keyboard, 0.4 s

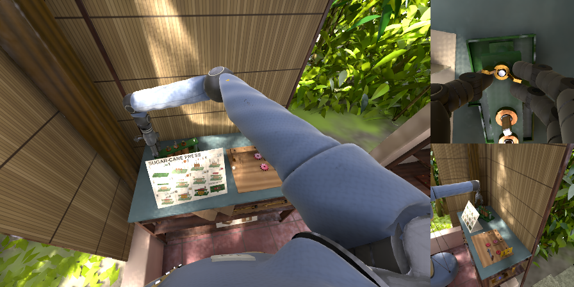R -378 709 610, 0 100 0, -35 0 94, 22, tips 0 -23 177, 15 22 178, -15 21 179. Base. Head -13 46. Camera 871, 0 72 69, 100 0 0

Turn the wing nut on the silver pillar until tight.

> w1 q7 x1
